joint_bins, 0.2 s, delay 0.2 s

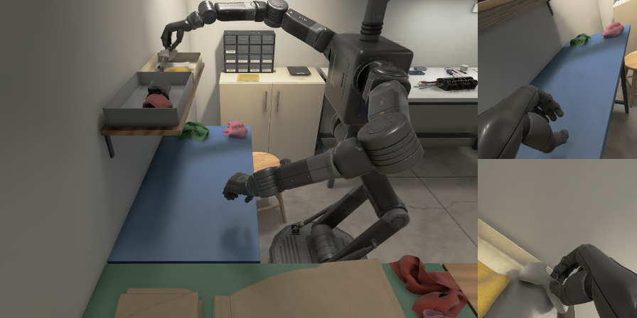R joints 117 38 -118 61 87 -35 31, 724 -315 1237, 40 1 -92, 92 1 40, 0, tips 15 41 123, 21 56 125, 4 57 125, -13 51 122, -28 53 109. L joints 94 72 -130 101 -27 20 110, 413 285 902, 0 -28 -96, -71 67 -20, 22, tips 15 -28 125, 21 -65 125, 4 -66 126, -13 -66 122, -28 -68 109. Torso joints 369. Base. Camera 431 1033 1538, -1 -84 -55, -100 1 0

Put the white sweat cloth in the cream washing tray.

131 137 124 146 113 129 145 0 128 128 128 128 128 128 128 128 128 128 128 128 128 128 128 128 128 128 128 128 128 128 59 128 128 128 128 128 128 128 128 128 128 128 128 128 128 128 128 128 128 128
